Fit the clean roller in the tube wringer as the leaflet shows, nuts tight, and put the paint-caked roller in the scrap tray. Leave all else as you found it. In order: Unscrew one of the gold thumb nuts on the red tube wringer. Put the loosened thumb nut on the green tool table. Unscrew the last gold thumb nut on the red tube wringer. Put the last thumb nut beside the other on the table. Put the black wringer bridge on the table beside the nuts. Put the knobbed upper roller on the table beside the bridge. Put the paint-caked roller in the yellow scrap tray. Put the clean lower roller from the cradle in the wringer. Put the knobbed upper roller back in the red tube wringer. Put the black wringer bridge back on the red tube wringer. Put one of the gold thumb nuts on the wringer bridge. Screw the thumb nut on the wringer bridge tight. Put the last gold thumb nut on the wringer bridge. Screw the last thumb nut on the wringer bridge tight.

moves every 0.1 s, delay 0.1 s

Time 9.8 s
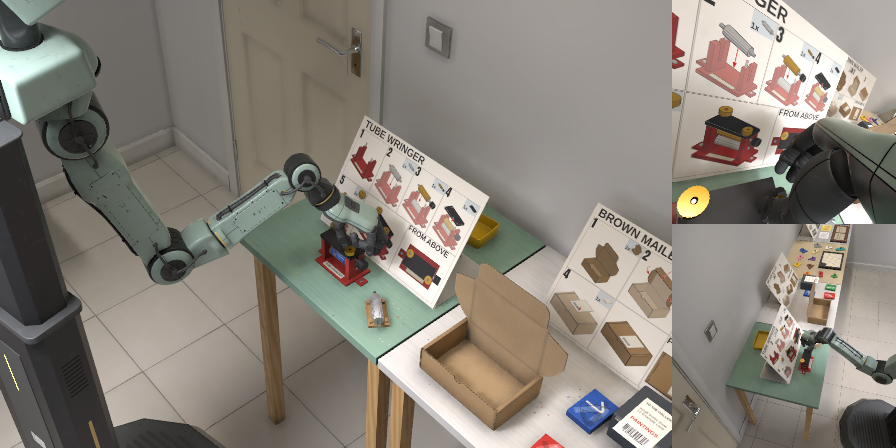C542 R511843619500600500600500492042t529524649i531584650m508585650r487548580e407815581

R506501486499501500500t489498500
R512500490t490504499
R516499497500501500500t493508499
R517500503500501500500t497511499
R513500509500502499500t502512499
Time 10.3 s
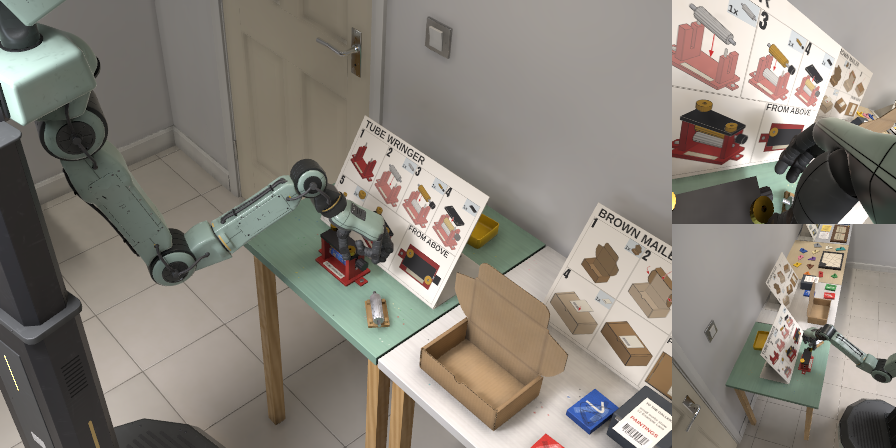C542 R516844615499600500600501491046t511519649i531584650m508585650r487548580e411814581

R507499514t507512499
R498500516t510508500
R490501515500502500500t511503501
R485501510t510497502
R483502504t507491502
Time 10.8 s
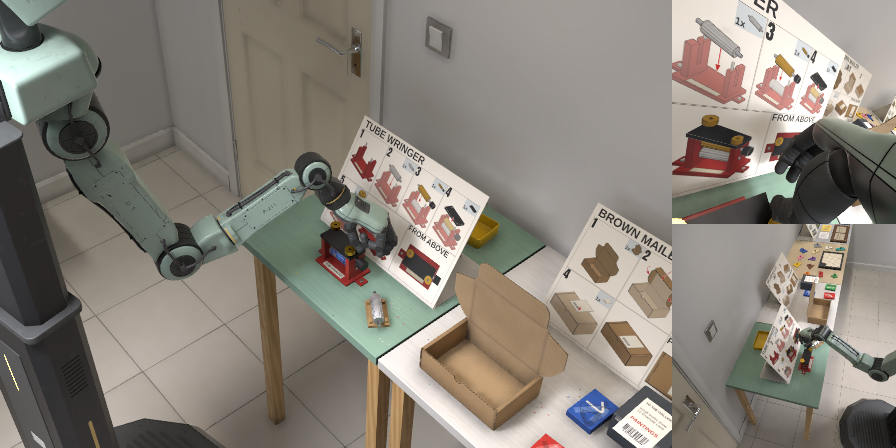C542 R516843621500600500599500488026t521540647i531584650m508585650r487548580e412813584

R484502496500502500500t503487502
R486503490t498485502
R492502486499501501500t494486502
R498501483499501501500t490490501
R505501485500501500500t489497500
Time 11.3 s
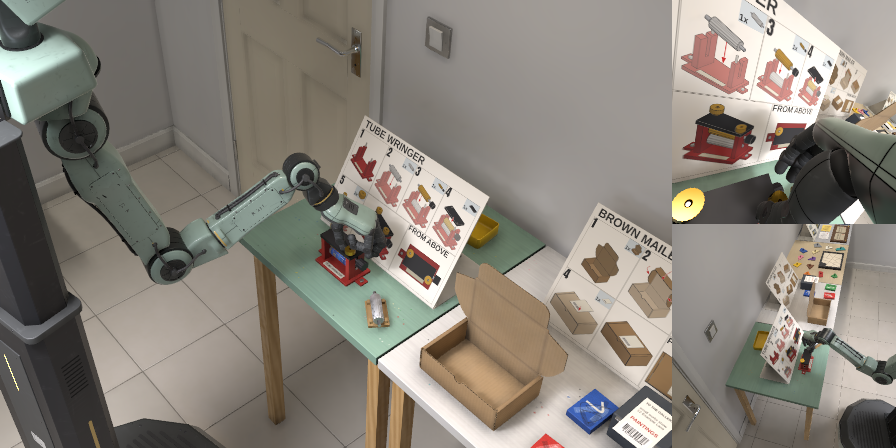C542 R511843618500600500599500486044t528521649i531584650m508585650r487548580e408815582

R511501489500501500500t490503499
R515500496500501500500t494508499
R517500503t498511499
R513500509500502500500t502511500
R507499513t507511500
